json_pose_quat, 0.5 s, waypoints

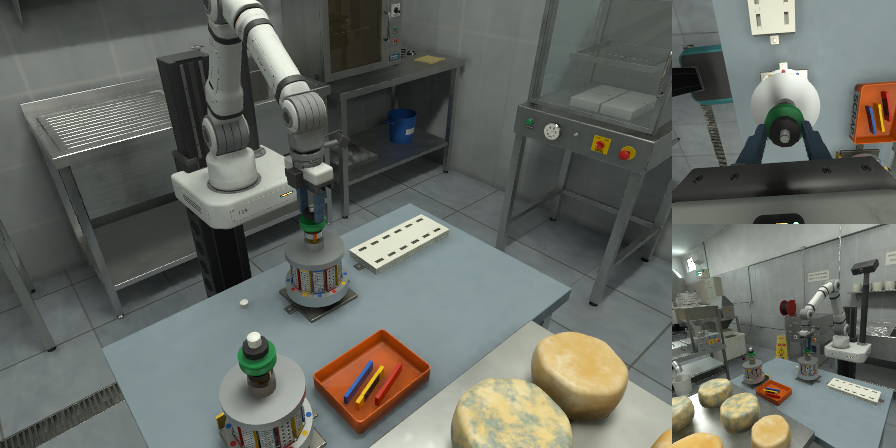R 547 -63 241, -1 1 -100, 100 -1 -1, 46. Base. Camera 1273 -574 777, -66 52 -54, 64 77 -4
{"arm": {"position": [0.547, -0.063, 0.241], "rotation": [0.006, -0.709, -0.705, 0.001], "gripper": 0.046}, "base": [0.000, 0.000, 0.000]}

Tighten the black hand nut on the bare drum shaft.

{"arm": {"rotation": [0.006, -0.257, -0.966, -0.002]}}
